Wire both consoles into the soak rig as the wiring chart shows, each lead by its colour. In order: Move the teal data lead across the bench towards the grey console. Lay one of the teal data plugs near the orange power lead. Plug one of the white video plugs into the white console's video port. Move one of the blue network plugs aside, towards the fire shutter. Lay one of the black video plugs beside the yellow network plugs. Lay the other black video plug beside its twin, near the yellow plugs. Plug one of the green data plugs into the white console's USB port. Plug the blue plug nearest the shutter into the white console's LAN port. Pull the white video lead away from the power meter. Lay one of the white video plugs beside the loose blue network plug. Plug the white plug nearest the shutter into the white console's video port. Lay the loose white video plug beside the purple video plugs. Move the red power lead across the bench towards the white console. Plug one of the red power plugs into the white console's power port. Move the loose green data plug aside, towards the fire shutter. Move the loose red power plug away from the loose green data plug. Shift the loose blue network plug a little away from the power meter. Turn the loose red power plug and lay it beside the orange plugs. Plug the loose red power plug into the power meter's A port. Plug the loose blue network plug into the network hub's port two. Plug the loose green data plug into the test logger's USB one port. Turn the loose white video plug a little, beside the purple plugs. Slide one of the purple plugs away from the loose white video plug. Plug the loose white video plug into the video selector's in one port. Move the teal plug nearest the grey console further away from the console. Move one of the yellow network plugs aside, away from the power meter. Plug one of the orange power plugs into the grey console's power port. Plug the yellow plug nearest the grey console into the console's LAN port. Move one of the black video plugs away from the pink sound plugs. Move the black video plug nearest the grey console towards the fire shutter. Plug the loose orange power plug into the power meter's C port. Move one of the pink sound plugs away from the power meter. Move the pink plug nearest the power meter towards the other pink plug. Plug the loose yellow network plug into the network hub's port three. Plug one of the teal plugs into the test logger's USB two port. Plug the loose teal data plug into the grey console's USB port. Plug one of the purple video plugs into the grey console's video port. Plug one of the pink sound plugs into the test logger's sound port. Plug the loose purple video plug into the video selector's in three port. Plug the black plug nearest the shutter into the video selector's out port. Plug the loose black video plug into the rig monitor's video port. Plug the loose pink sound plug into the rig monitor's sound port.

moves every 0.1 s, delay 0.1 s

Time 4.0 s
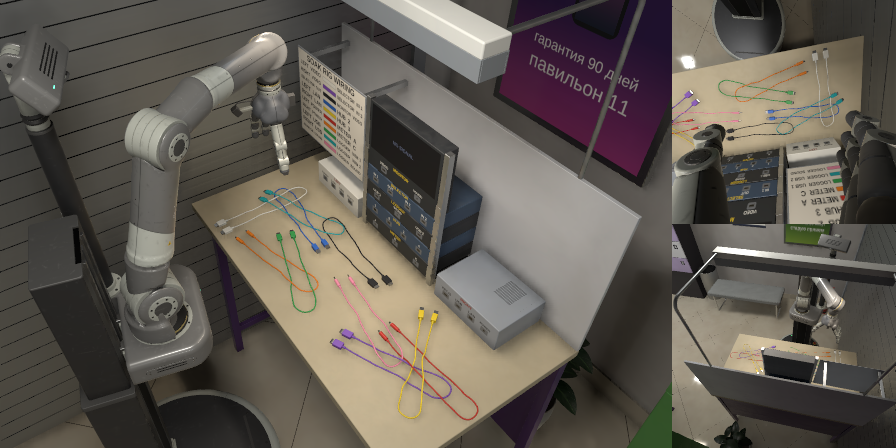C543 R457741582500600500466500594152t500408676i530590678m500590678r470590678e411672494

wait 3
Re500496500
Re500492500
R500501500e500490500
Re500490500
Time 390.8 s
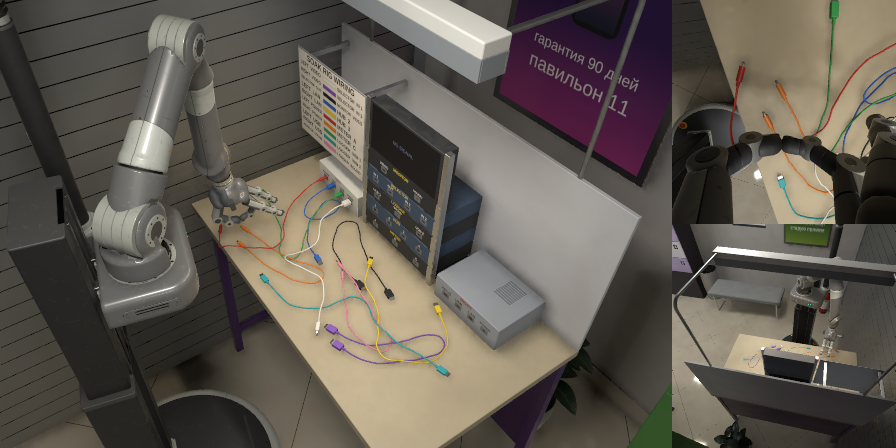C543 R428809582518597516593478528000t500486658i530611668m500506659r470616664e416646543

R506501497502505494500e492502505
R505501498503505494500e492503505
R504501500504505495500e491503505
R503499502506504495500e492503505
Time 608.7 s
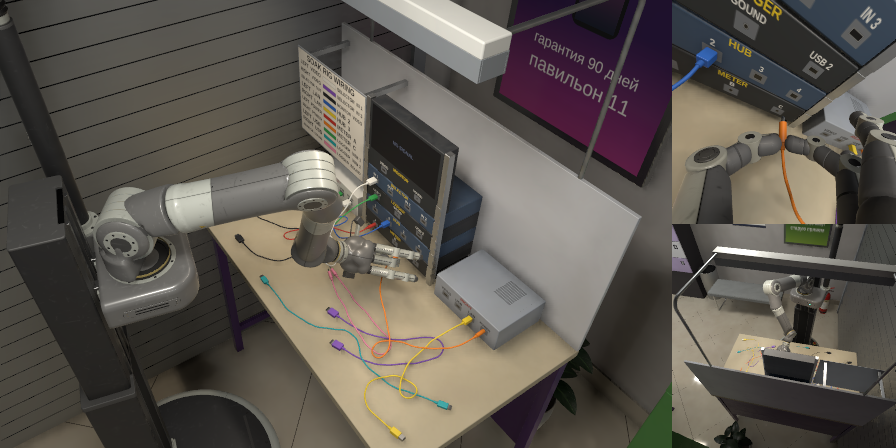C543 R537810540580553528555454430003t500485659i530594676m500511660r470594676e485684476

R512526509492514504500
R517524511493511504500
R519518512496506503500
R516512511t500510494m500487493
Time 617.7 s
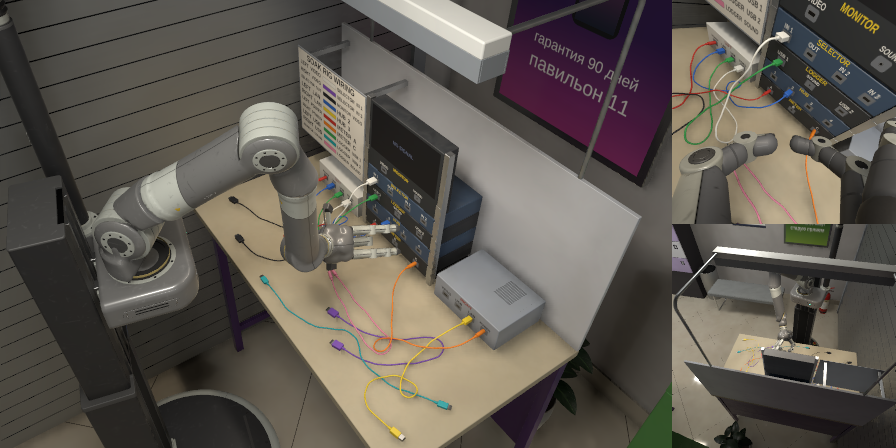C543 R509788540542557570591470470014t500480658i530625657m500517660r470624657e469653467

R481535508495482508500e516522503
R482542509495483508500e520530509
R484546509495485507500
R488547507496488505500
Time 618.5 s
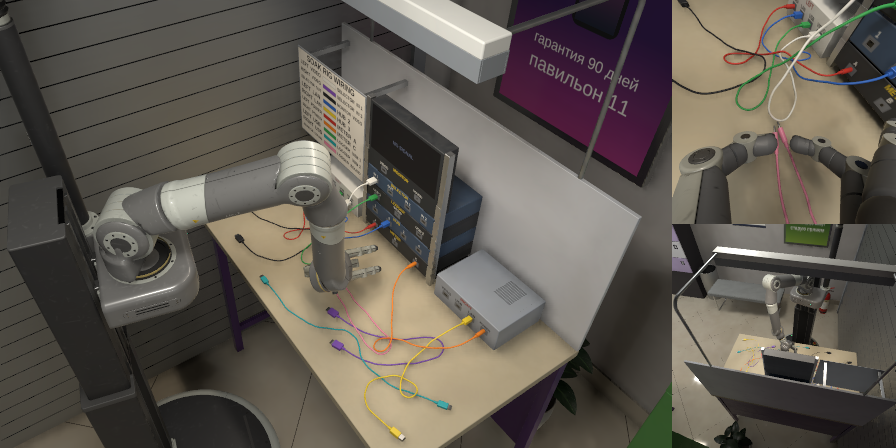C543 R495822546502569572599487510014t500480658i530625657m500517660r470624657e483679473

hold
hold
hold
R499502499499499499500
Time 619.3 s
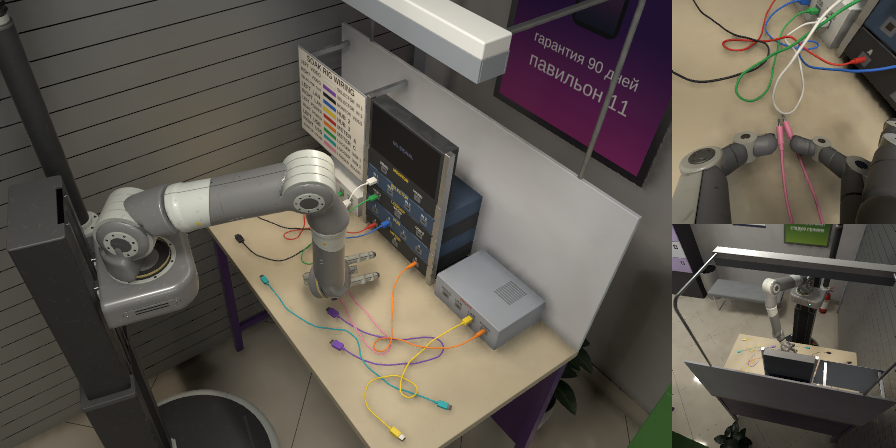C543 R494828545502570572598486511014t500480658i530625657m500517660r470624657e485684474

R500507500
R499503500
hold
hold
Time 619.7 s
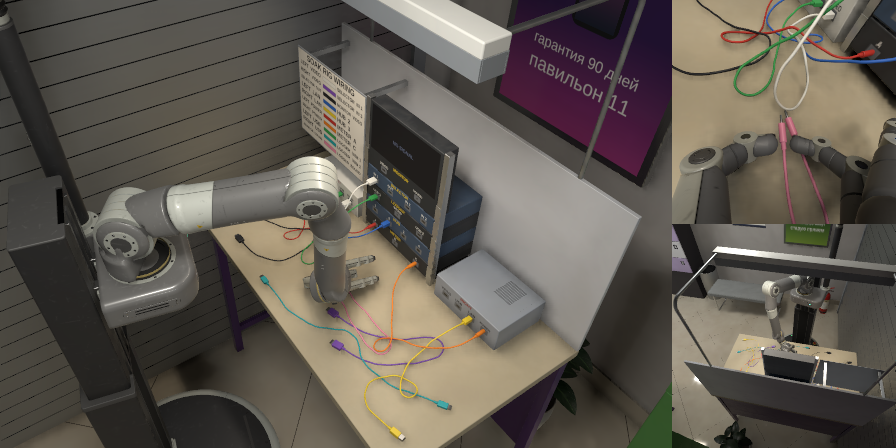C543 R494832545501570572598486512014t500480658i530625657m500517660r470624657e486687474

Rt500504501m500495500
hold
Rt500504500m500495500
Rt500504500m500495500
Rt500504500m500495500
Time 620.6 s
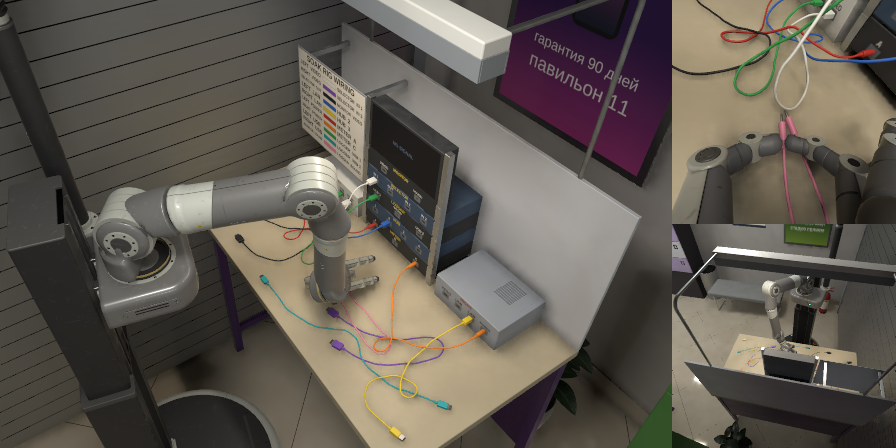C543 R494832545501570572598486512002t500486658i530625657m500511662r470624657e486687474

Rt500504498i500492507m500493496r500492506
Ri500491507r500492506
R500497499501500501500t500505497i500492506m500491495r500492506
R499489497503499502500t500507496i500494505m500488493r500492506
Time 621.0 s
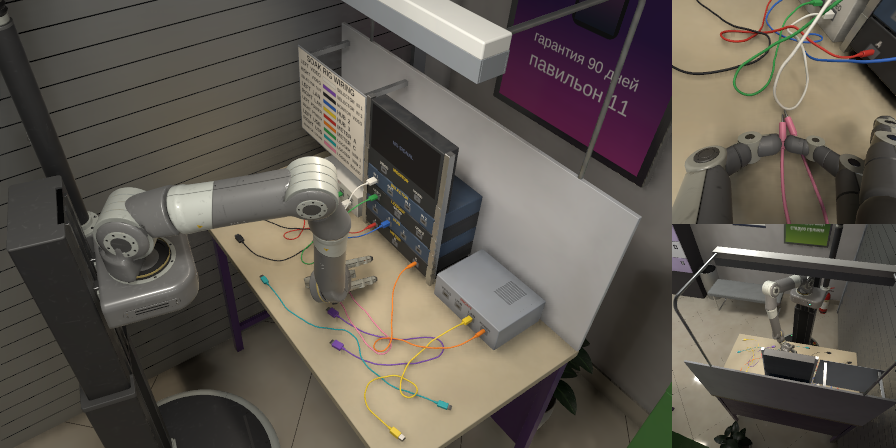C543 R495832545502570572598486512002t500485658i530616664m500510660r470618662e486687474

R498481496507497502500i500494504r500492505
R497479493510494503500i500496502r500492505
R496479490512492505500r500492505
R495479489513490505500r500492505
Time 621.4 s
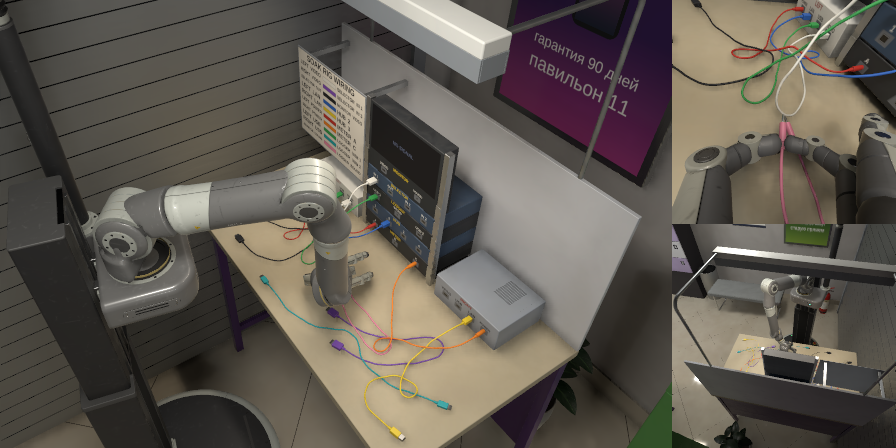C543 R494825543496563578598487515002t500485658i530606672m500510660r470609669e485685469

R493480487512488505500r500492505
R490482486510486505500r500492504
R487485484508485505500
R483489483507485505500
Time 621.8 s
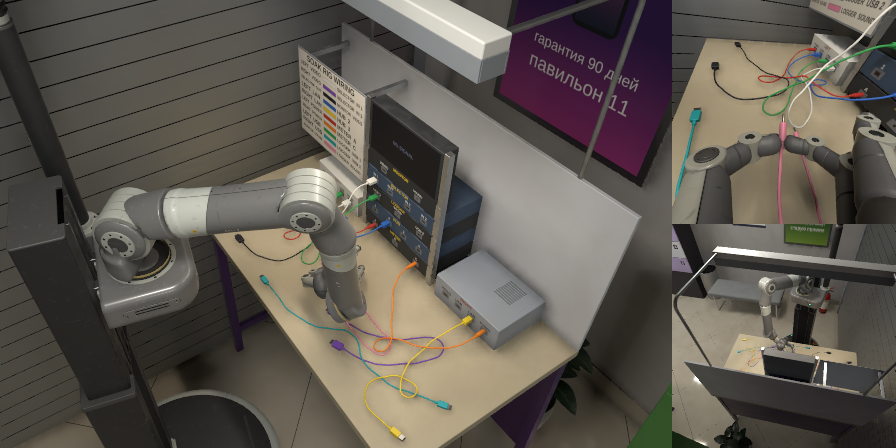C543 R490815538478548585595490530002t500485658i530602674m500510660r470599675e485686463

R480494481504484503500i500506496r500498501
R478499480501483501500
R477504482499483499500
R476510483496485496500
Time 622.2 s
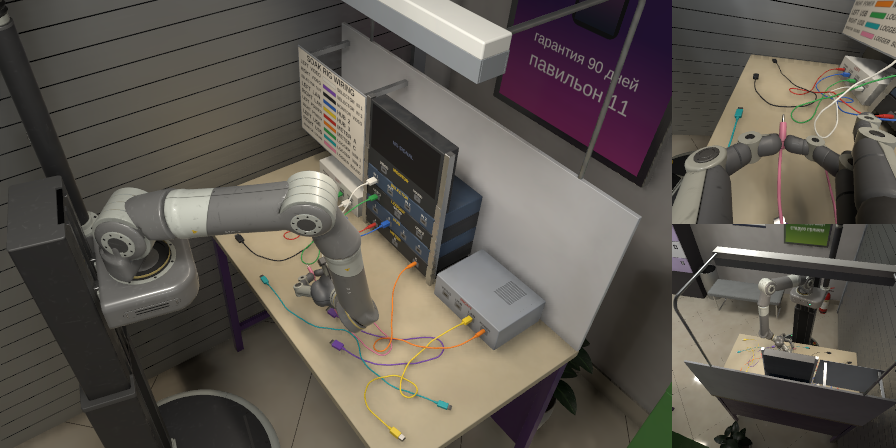C543 R481812530457542579586492551002t500485658i530602674m500510660r470595676e486688464

R478515487493488493500
R482520492491492490500
R486522498490496488500
R491521504490501488500e497489514
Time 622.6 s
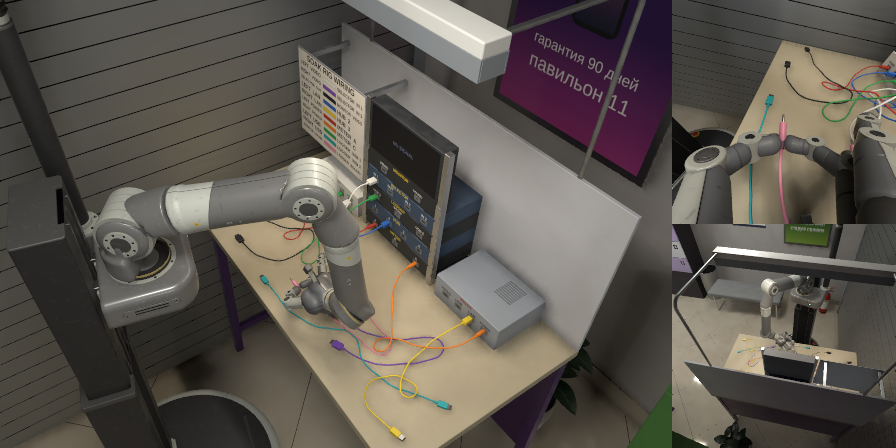C543 R471819523448554567574490566002t500485658i530603673m500510660r470595676e486686472

R495520507491504490500
R497519508493505493500
R499514508496504496500
R500508505
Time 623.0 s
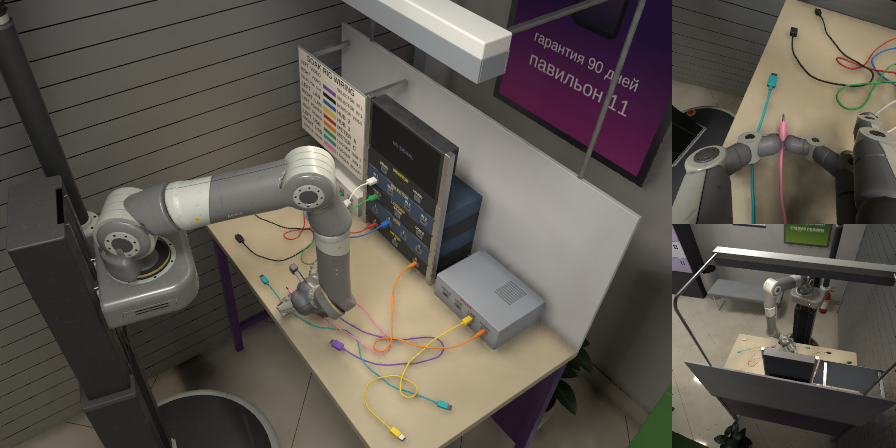C543 R469828526460568561575487565002t500485658i530603673m500510660r470596676e485683477

hold
hold
hold
R500500501500500500500
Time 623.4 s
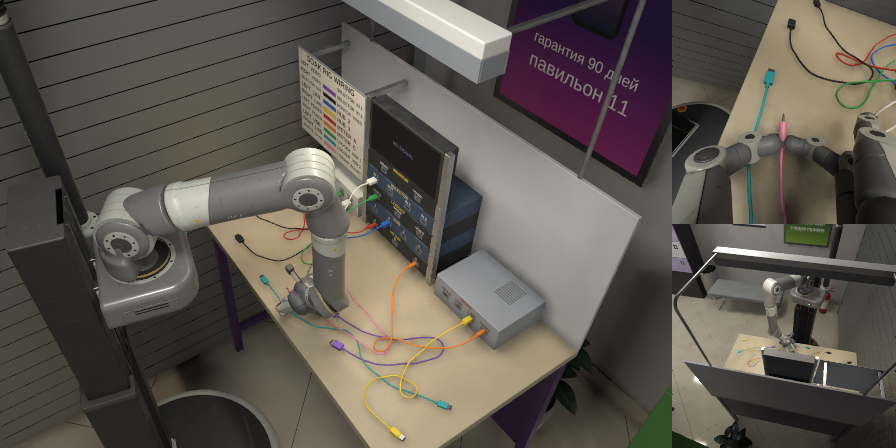C543 R468829527464570562576483563002t500485658i530603673m500510660r470597675e485683475

hold
hold
R500500500
hold
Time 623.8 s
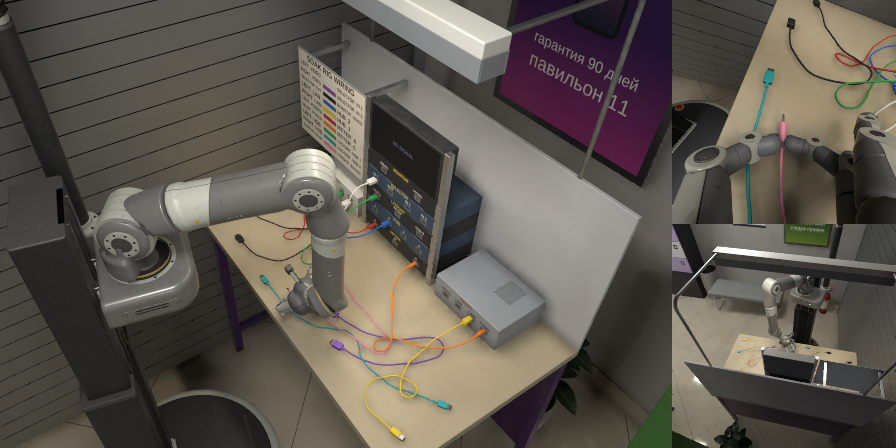C543 R469829527465570562576482563002t500485658i530603673m500510660r470596676e485683474

R500500500500500500500
hold
hold
hold
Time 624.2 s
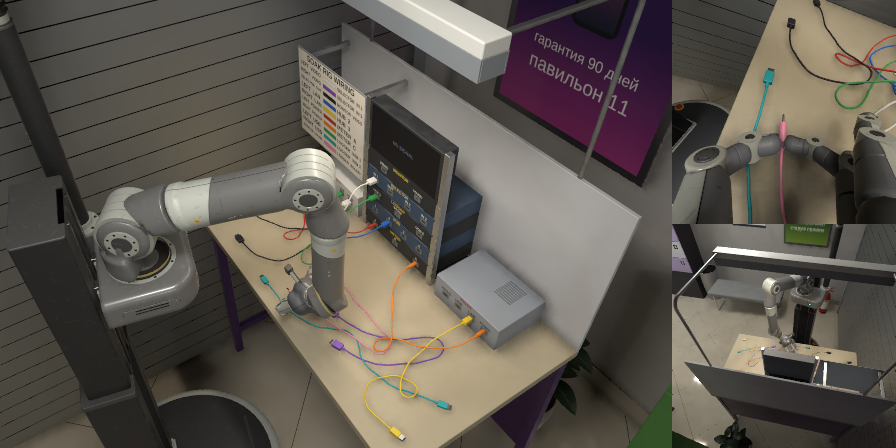C543 R469829527465570562575482563002t500485658i530603673m500510660r470596676e485683474

Rt500505497i500503498m500493496
Rt500501500i500501500m500499500r500499500
Rt500499500m500501500r500499500
Rt500497500m500503500r500501500
Rt500495500i500501500m500504500r500500501
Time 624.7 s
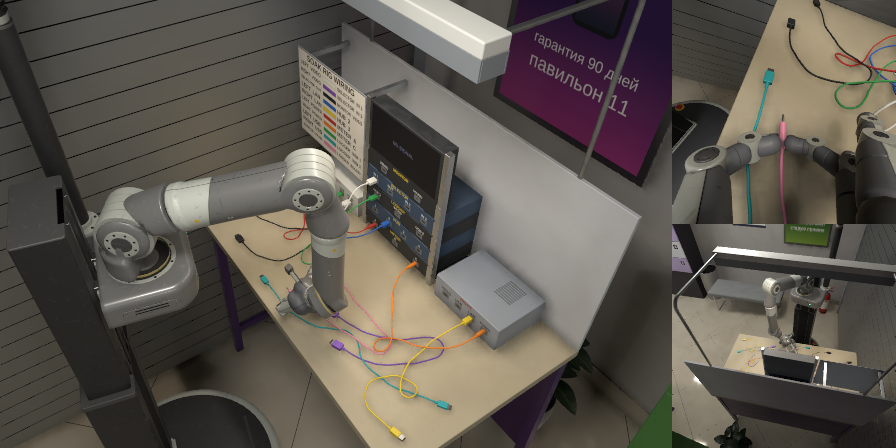C543 R469829527465570562575482563002t500485658i530603674m500510661r470596676e485683474

Rt500495500i500504498m500507500r500504498
Rt500498500i500512492m500505500r500515492
Ri500513491r500516490
Ri500508494r500521485
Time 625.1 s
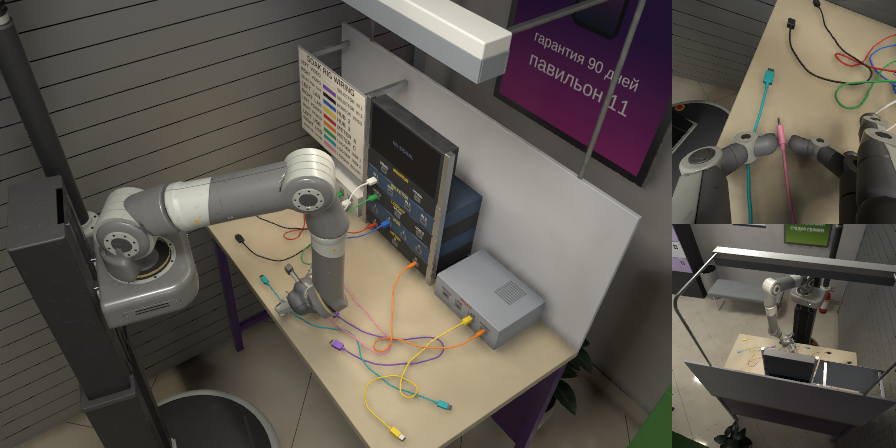C543 R469829527465570562576482563013t500480658i530608671m500516660r470602673e485683474

Ri500510492
R500501501500500501500r500510492
R501502501498500503500i500507494r500505496
R501501501497500504500
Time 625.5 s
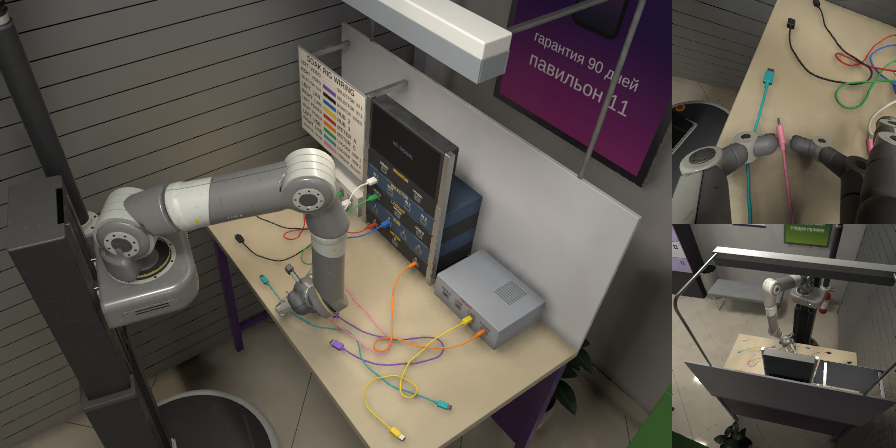C543 R469830527464570562576482563014t500480658i530621661m500517661r470622659e485683475

R500497501i500502498
R500491500i500502498
R500485499i500503497
R501484500
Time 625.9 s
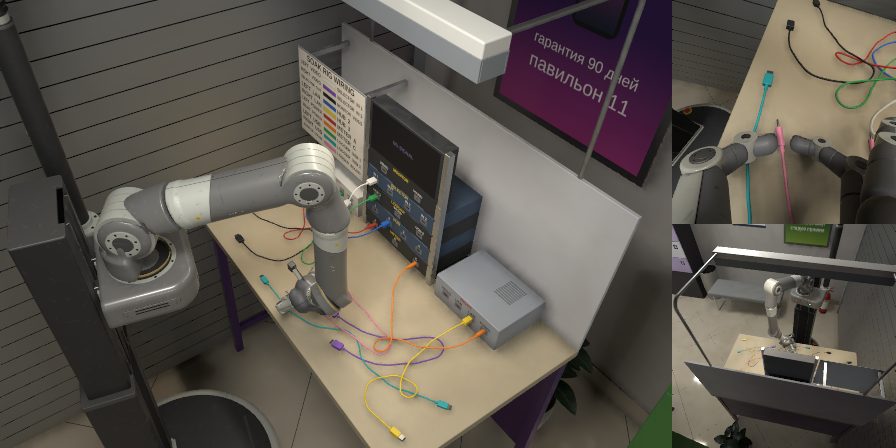C543 R469828527462570560576487563014t500480658i530622659m500517661r470625657e485682478

R500491501
hold
hold
R502487501500502500500
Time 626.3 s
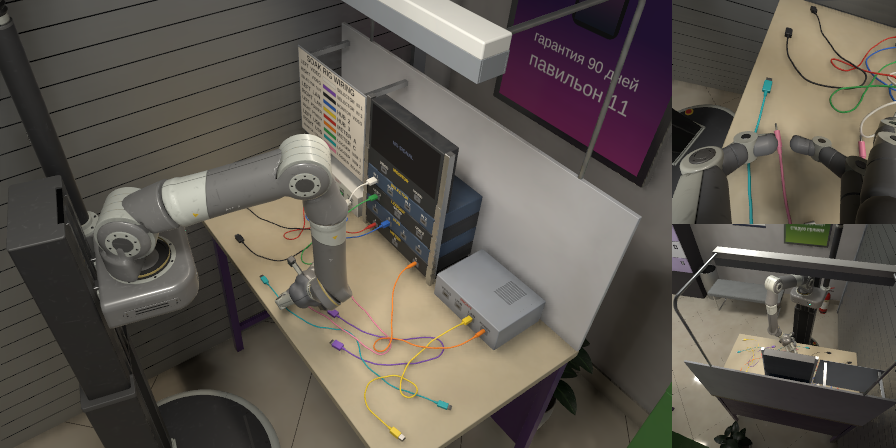C543 R469824527462570560576487563014t500480658i530622659m500517661r470625657e483678478

R505473504500505500500
R515467510501510500500
R525469517501514500500
R533477522501516501500e492484493
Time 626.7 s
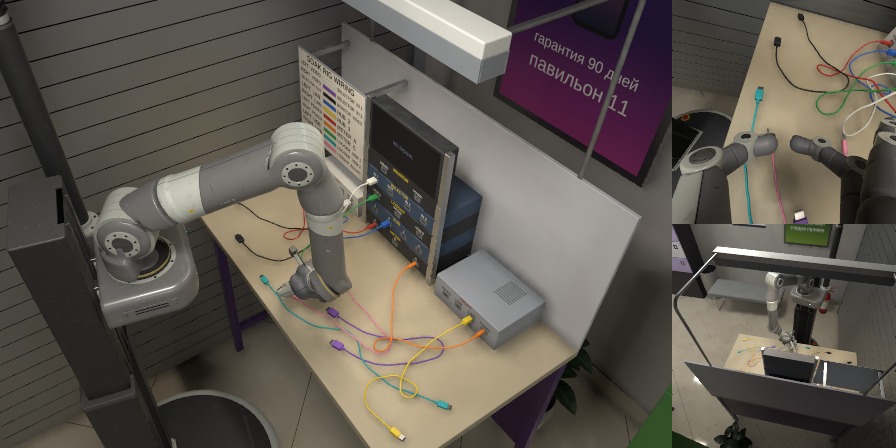C543 R472814530468570564581486556014t500480658i530622659m500517661r470625657e479669477

R536488525501515501500e497495496
R539501526501509500500e505509505
R539513527e511522513
R532526522
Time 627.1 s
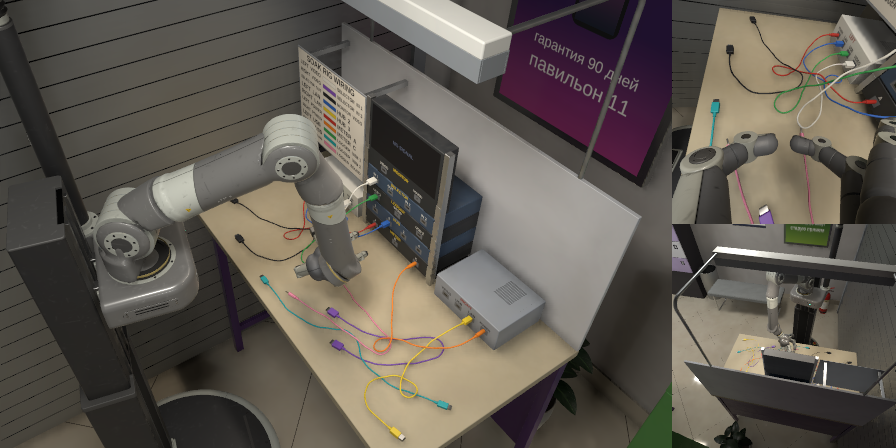C543 R488809540480569569591487539014t500480658i530622659m500517661r470625657e478666477

R521535515
R511534507
R504528502
R501516500
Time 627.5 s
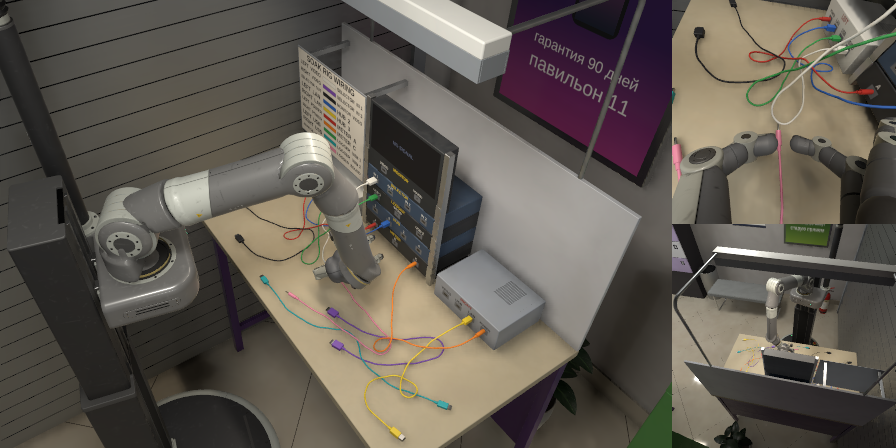C543 R499822548479569570591487540014t500480658i530622659m500517661r470625657e484681482

hold
hold
hold
R498503502499502500500
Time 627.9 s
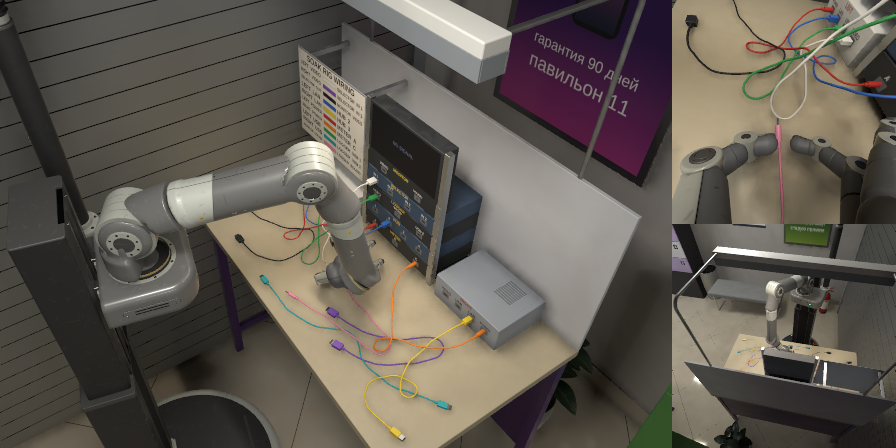C543 R499826548480569570591487539014t500480658i530622659m500517661r470625657e485685482

R496506504499503500500
R496511503
R499514500500501499500
R501512500
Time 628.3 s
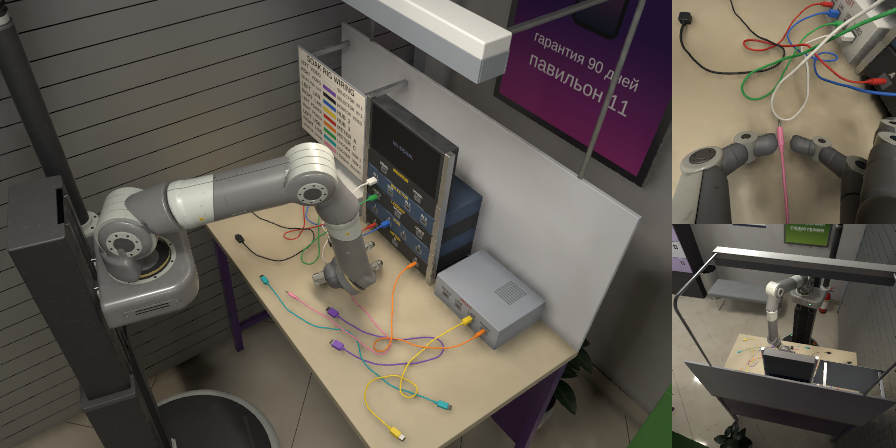C543 R498828549482570570592487537014t500480658i530622659m500517661r470625657e486686482

R500507500
R500503500
hold
hold
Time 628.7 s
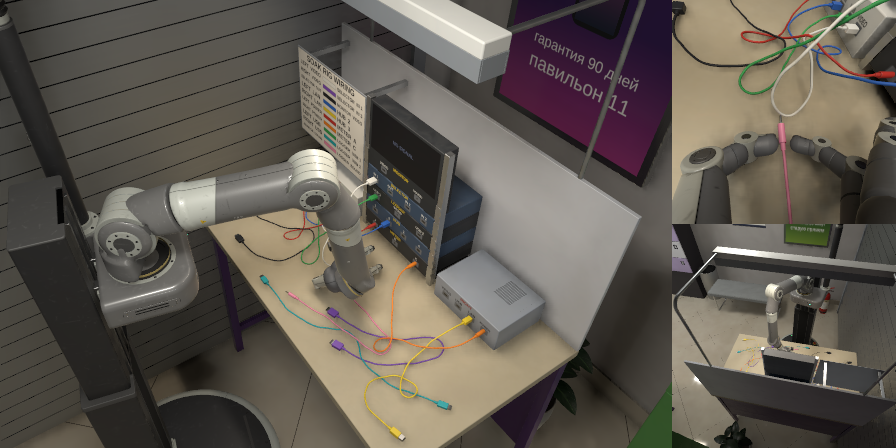C543 R498832549483570570592486536013t500481658i530622659m500517661r470625657e486689482

Rt500504500i500503497m500494499
hold
Rm500495500
Rt500503500i500503497m500495500
Rt500503501m500495500
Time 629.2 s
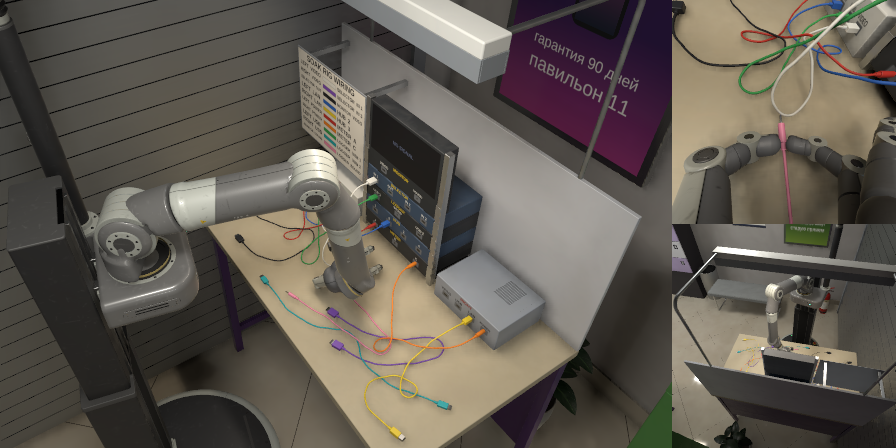C543 R498832549483570570592486536005t500484657i530622660m500512660r470625657e486689482

Rt500498501m500499500
Rt500500499i500502498m500497497r500499501
R500501500t500502498i500498501m500494496r500495504
Ri500494505r500491508
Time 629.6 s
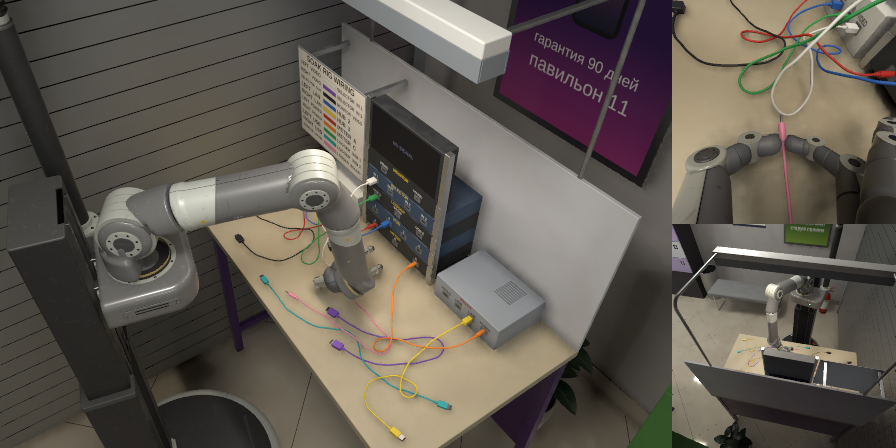C543 R498832549483570570592486536003t500485658i530621661m500511660r470624657e486689482

Rt500503499i500493505
Ri500495504r500492506
Ri500496503r500492506
Rt500504498i500494504m500494497r500492506
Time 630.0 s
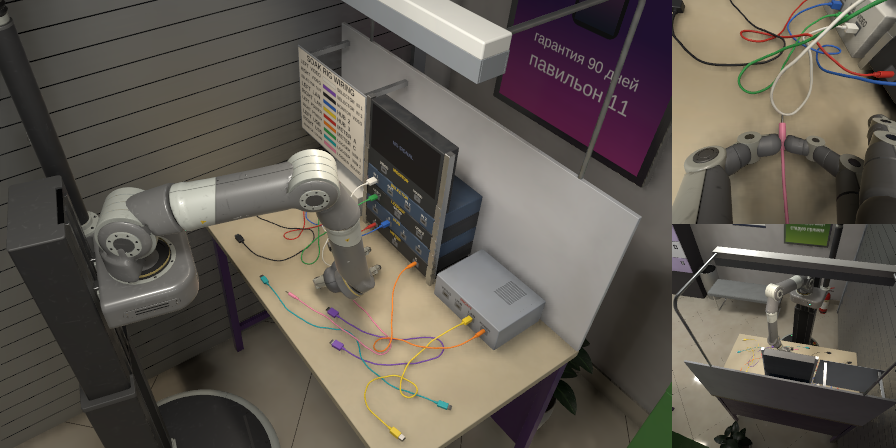C543 R498832549484570570592486536003t500484658i530612667m500510660r470619662e486689482

R498498498500499501500t500506497i500498501m500491495r500492506
R496492494500498501500t500507496i500499500m500489494
R490489489500495502500i500498501r500492506
R483491483500493501500i500494503m500490495r500492505
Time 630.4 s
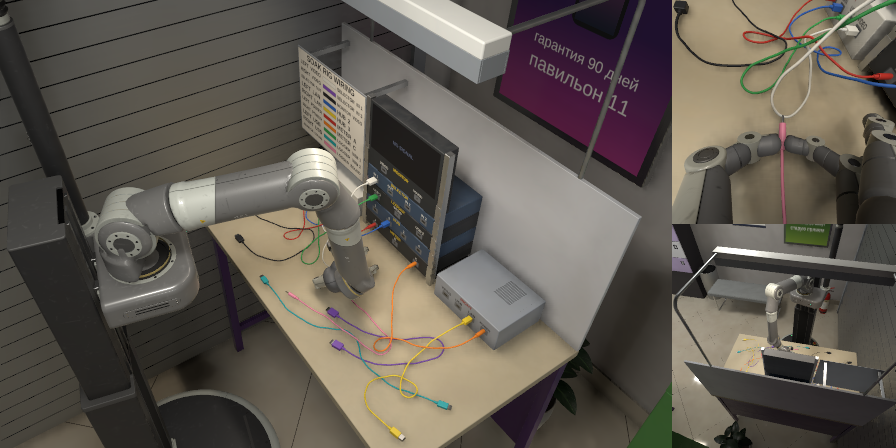C543 R497830547483570570592485537002t500484658i530608670m500510660r470613667e486688482

R479496481500492500500t500506497i500493504m500491496r500495503
R478500481500494501500i500494503m500490495e500498492
R480505487500496501500t500507496i500494503m500489494r500497502e501502493
R485510495m500490494r500496502e502508498
